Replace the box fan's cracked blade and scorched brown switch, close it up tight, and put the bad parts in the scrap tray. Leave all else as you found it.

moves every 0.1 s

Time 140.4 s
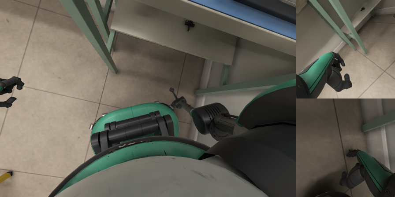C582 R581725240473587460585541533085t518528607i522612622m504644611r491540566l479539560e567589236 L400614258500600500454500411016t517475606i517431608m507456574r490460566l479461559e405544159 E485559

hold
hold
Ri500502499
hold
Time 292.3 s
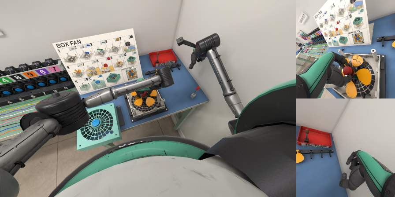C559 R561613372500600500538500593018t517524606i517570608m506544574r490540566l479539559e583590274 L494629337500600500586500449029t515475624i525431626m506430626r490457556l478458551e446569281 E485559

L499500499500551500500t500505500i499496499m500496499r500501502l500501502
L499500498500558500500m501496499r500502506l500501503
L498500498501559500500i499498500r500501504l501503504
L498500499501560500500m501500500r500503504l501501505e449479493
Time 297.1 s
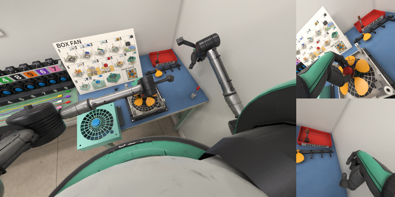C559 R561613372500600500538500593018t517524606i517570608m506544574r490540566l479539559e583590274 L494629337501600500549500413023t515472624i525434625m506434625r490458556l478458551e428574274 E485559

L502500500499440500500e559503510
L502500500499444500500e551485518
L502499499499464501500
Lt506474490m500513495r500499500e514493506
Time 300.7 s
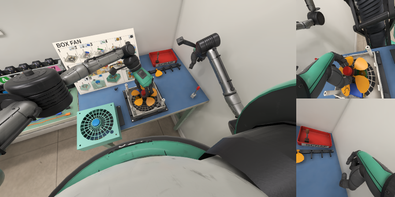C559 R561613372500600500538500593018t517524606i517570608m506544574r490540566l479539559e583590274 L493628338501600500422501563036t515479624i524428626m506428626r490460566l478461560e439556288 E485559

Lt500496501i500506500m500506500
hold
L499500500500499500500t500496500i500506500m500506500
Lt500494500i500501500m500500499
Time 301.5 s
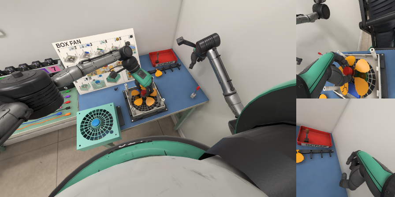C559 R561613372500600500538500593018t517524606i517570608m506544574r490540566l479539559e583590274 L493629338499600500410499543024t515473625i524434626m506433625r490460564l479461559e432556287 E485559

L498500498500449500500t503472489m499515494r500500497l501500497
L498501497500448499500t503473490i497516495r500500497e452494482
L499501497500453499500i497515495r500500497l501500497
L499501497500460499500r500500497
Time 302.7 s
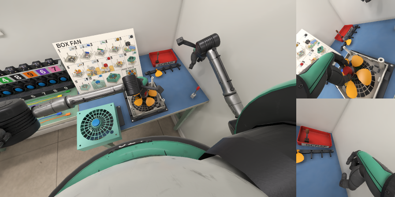C559 R561613372500600500538500593018t517524606i517570608m506544574r490540566l479539559e583590274 L494629337501600499493499400023t516471624i524434626m505434625r490459557l479460552e414567273 E485559

L502499501500441501500
L502499501500441501500e555519506
L502499501500441501500t501474491r500498499l500499499
L502500500499441501500e557498512
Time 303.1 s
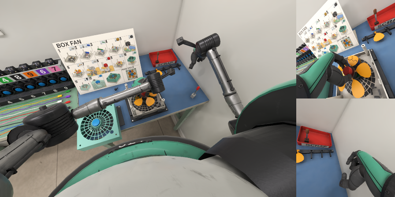C559 R561613372500600500538500593018t517524606i517570608m506544574r490540566l479539559e583590274 L494629337501600500571499430023t516472624i524434626m505434625r490457556l478458551e436576275 E485559

L502500499499449501500e546483518
L502497499500470501500e525482515
L501495499
hold
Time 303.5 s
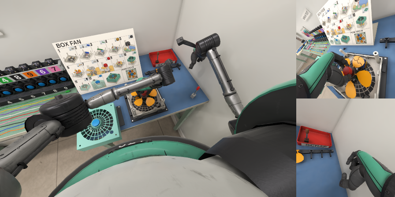C559 R561613372500600500538500593018t517524606i517570608m506544574r490540566l479539559e583590274 L494628337500600501592500461023t516472624i524434626m505434625r490457555l478458551e447570280 E485559

hold
hold
hold
hold
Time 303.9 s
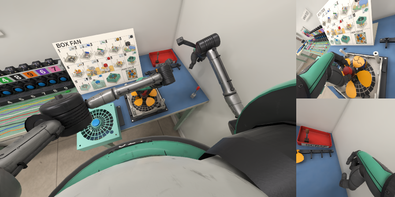C559 R561613372500600500538500593018t517524606i517570608m506544574r490540566l479539559e583590274 L494628337500600500592500461023t516472624i524434626m505434625r490457555l478458551e447570280 E485559

L500487499t501476492i498514496m501511496e496492506
L497476497500502500500t500481494i498512497m501509497e489489508
L485478490500510500500t500483495i498510497m501508497e469493502
L473486482500520500500t500486496m500507497e449497495
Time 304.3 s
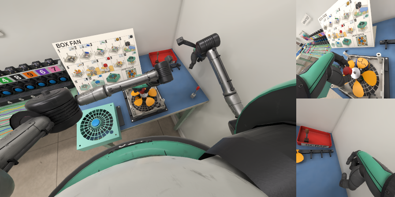C559 R561613372500600500538500593018t517524606i517570608m506544574r490540566l479539559e583590274 L490620334500600501587500451024t515473624i524434626m506434625r490457555l478458551e440567282 E485559

L463493474500529500500t500487497i498509498m500506498e433495487
L457499469500534500500t500488497i498507498e425490479
L455500467500535500500m500505498e424483470
L456500467499535500500t501488497i499506498e427478462
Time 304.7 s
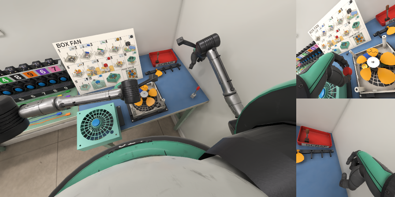C559 R561613372500600500538500593018t517524606i517570608m506544574r490540566l479539559e583590274 L473619321501600501554500416024t514474624i524435626m506434625r490457555l478458551e410563273 E485559

L457499467499536501500t501489497e431472452
L457500466500536500500e437468442
L456499467500535500500m500504499e445464433
L455501467500535500500t501490498e456463426
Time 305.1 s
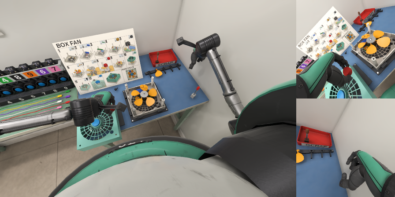C559 R561613372500600500538500593018t517524606i517570608m506544574r490540566l479539559e583590274 L454619307500600500503500400025t514474624i524435625m506434625r490457555l478458551e383550249 E485559

L456500467500535500500
L459501469499533500500
L468506477500525499500
L478512486500516499500
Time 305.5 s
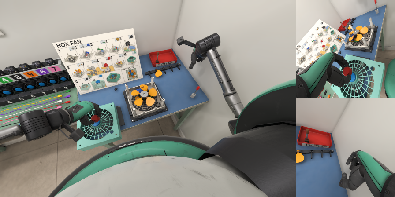C559 R561613372500600500538500593018t517524606i517570608m506544574r490540566l479539559e583590274 L439621295500600500462501408025t514474624i524435625m506434625r490457555l478458551e374537221 E485559

L489516494500508500500
L496517499
L500515501
L500511500
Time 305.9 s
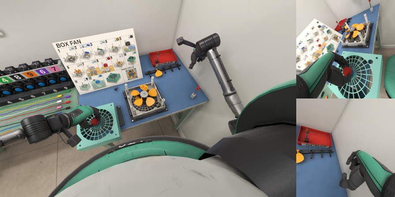C559 R561613372500600500538500593018t517524606i517570608m506544574r490540566l479539559e583590274 L437627294500600500458500409025t514474624i524435625m506434625r490457555l478458551e374537219 E485559

L500505500
hold
hold
Lt502490498
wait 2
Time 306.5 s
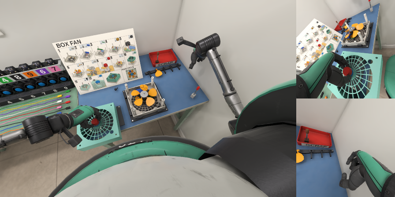C559 R561613372500600500538500593018t517524606i517570608m506544574r490540566l479539559e583590274 L437628294500600501458501409025t515474624i524435625m506434625r490457555l478458551e374538220 E485559

L500500500
hold
hold
hold
L500500500
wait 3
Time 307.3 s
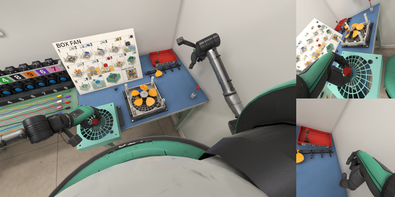C559 R561613372500600500538500593018t517524606i517570608m506544574r490540566l479539559e583590274 L437627294500600500458500409025t515474624i524435625m506434625r490457555l478458551e375538220 E485559

L500501500t501492498i499504499m500503499
L499502499500501500500t500498500i500501500m500501500
Lt500501500i500499500m500499500
L499500500t500502500i500499500m500498500
L499492500t500502500i500498500m500498500
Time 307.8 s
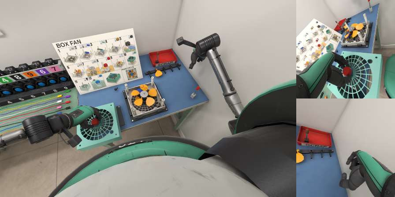C559 R561613372500600500538500593018t517524606i517570608m506544574r490540566l479539559e583590274 L437628294500600500457500410028t515476624i524433626m506433625r490457555l478458551e374538220 E485559

L500483500t500502500i500497500m500497500
L500479500t500505500i500493500m500494500r500501502l500501501
L500481500t500507500i500491500m500491500r500502504l500501503
L500488500r500503505l501502506
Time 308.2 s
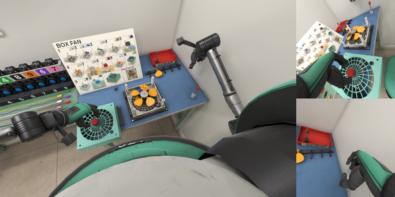C559 R561613372500600500538500593018t517524606i517570608m506544574r490540566l479539559e583590274 L437620294500600500457500410040t515481624i524426626m506426625r490458557l478459552e374535217 E485559

Lr500501506l501501504
Lr500501503
Lr500500502l500500502
Lr500500502
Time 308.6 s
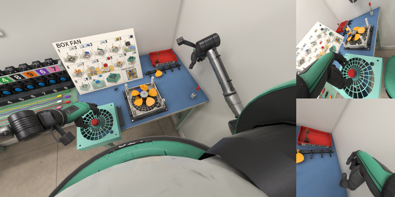C559 R561613372500600500538500593018t517524606i517570608m506544574r490540566l479539559e583590274 L437619294500600500457500410046t515484624i524423626m506422625r490460563l478460557e374535216 E485559

Lr500500502
L501500499r500500502l501500502
Lr500500502
L500500499
Ll500501501
hold
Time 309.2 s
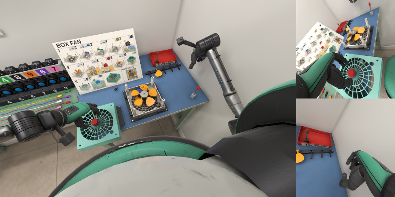C559 R561613372500600500538500593018t517524606i517570608m506544574r490540566l479539559e583590274 L437619293500600500457500410046t515484624i524423626m506422625r490460566l478461560e374535216 E485559

hold
Lt500501500i499498500m500501500
Lt500507501i498491501m499511495
Lt500517501i495482501m499526480
Lt500523499i494477498m500531460
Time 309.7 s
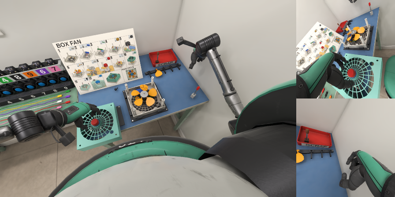C559 R561613372500600500538500593018t517524606i517570608m506544574r490540566l479539559e583590274 L437619293500600500457500410055t515496626i521408627m505444611r490460566l478461560e374535216 E485559

Lt500520498i493482497m501519462
Lm501506474
Lm501501489
Lm500501494
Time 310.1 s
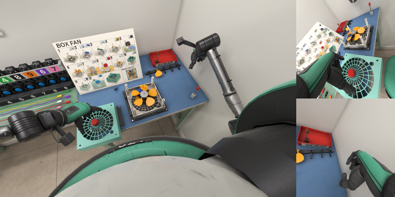C559 R561613372500600500538500593018t517524606i517570608m506544574r490540566l479539559e583590274 L437619293500600500457500410071t515511623i515394624m506456577r490460566l478461560e374535216 E485559

hold
L506500505500495500500t500491501i500505501
L516500514499487500500t500485501i500511502
L527500523499480500500t500486498i500513501
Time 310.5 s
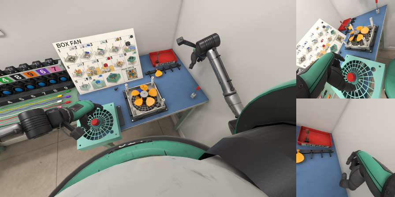C559 R561613372500600500538500593018t517524606i517570608m506544574r490540566l479539559e583590274 L442619298500600499469499405055t515500624i515403625m506457574r490460566l478461560e375537221 E485559

L536499531500474500500t500489493i500513494
L541499535501470500500t501489486i500512489e523531572
L542499536501468500500t501491488i500510488e534531574
L542499536500468501500t500497500i500504498m500500499r500500499l501500499
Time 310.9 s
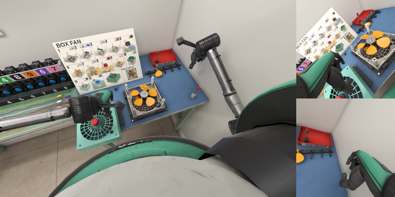C559 R561613372501600500538500593018t517524606i517570608m506544574r490540566l479539559e583590274 L458619312501600500512500401033t516486611i515420614m506457574r490460566l478461560e383549249 E485559

L542499535500469501500t500499498i500500498m501500500r500500501l501500500
L542499535500469500500t500499497i500499499m500500501r500500501
L542500535500469500500t500496495i501503498m500500499r500500499l500500499e565522546
L542503532500468500500t500494497i501506499m500500497r500500497l500500497e569518539
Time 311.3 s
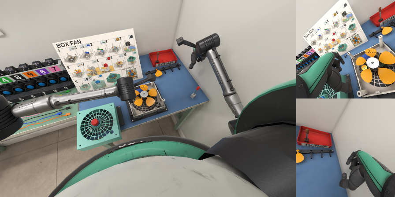C559 R561613372501600500538500593018t517524606i517570608m506544574r490540566l479539559e583590274 L476620328501600500556499417030t516484609i516421613m506457574r490460565l479461559e408561272 E485559

L542507527500468500500t500495499e572517528
L540511519500469500500m500500497r500500497l501500497e570515518
L534513513500472501500t500504500i499495500m500500503r500500502l500500502
L524516508500480501500t500502499i499497499m500500502r500500502l500500502
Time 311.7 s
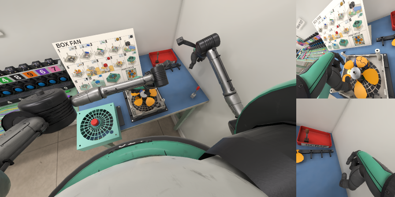C559 R561613372500600500538500593018t517524606i517570608m506544574r490540566l479539559e583590274 L491625335500600499586500448028t516482609i516422613m506457573r490460564l479461558e437567281 E485559

L512518504501490500500t500505500i500497497m500500503r500500503l500500503
L504514501t500501500i500499500m500500501r500500501l500500501
L500507500t500503500i500499498l500500501
Li500500498
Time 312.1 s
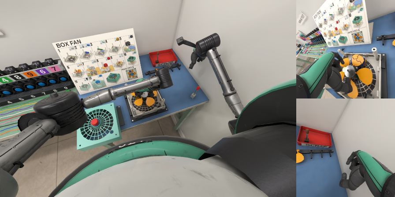C559 R561613372500600500538500593018t517524606i517570608m506544574r490540566l479539559e583590274 L494630336500600500588500453031t516485608i515421610m506457574r490460566l479461559e445569281 E485559

Lt500501500
hold
hold
hold
L500506501
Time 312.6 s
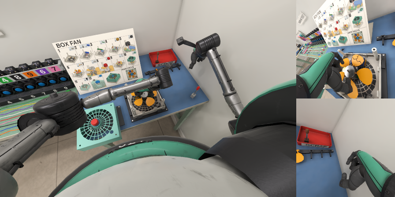C559 R561613372500600500538500593018t517524606i517570608m506544574r490540566l479539559e583590274 L493630336500600500588500453032t516485608i516421609m506457574r490460566l479461560e444569281 E485559

L500513501
L500515500
L501513500
L501508500
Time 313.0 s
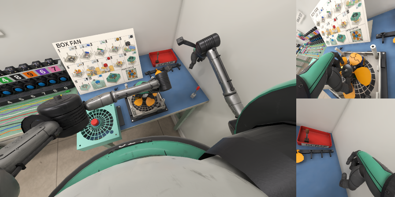C559 R561613372500600500538500593018t517524606i517570608m506544574r490540566l479539559e583590274 L494636337500600500588500453032t516485608i516421609m506457574r490460566l479461560e446571280 E485559

hold
hold
hold
hold
L499501500t501495498i501505499
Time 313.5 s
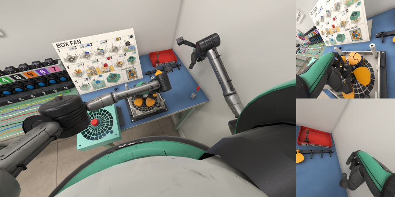C559 R561613372500600500538500593018t517524606i517570608m506544574r490540566l479539559e583590274 L494636337500600500588500453032t516485608i516421609m506457574r490460566l479461560e446571279 E485559

hold
Li500499500
L500500499t500499499i500499500
Lt500497499i500502499m500500499r500500499l500500499
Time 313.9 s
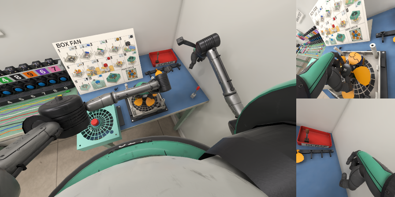C559 R561613372500600500538500593018t517524606i517570608m506544574r490540566l479539559e583590274 L493636336500600500588500453028t517482606i516422609m506457574r490460566l479461560e446571279 E485559

Lt500495499i501506499m500500497r500500497l501500497
Lt500494499i501506498
L500500500500503500500m500500497r500500497l501499497
L500500500500518500500m500500497r500500497l501500497
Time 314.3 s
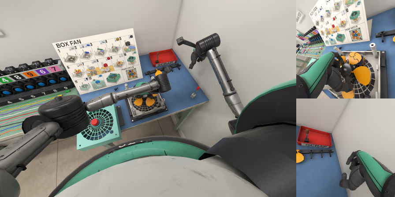C559 R561613372500600500538500593018t517524606i517570608m506544574r490540566l479539559e583590274 L493637336500600500587500451027t517482606i516422608m506457571r490460563l479461557e445571279 E485559

L500500501500533500500m500500497r500500497l500500498e468492503
L499500501500541500500t500494499m500500497r500500497l500500498
L499500500500542500500m500500497r500499497l500500498
L499500500501542500500m500500497l500499498e461485499
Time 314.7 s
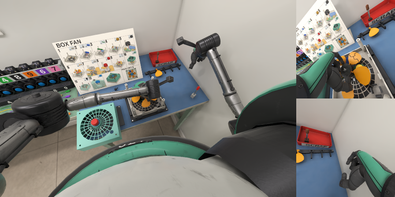C559 R561613372500600500538500593018t517524606i517570608m506544574r490540566l479539559e583590274 L493636337500600500549500413027t517482607i516422608m506457567r490460559l479461553e431568280 E485559

L499500500501543499500m500500497r500499498l500499498
L499500500500543499500
L499501500500542500500m500499498r499499499l500499499e472479498
L500501500500542500500l500499499
